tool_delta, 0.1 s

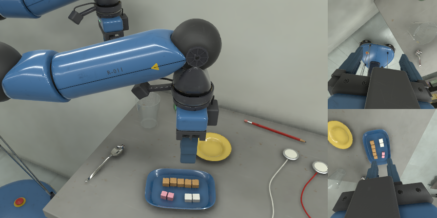R 46 426 403, 0 100 0, -4 0 -100, 25. L -141 416 756, 0 100 0, 34 0 -94, 94. Camera 589, 0 63 78, 100 0 0

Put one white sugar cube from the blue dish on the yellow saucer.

R500500521 L500500521
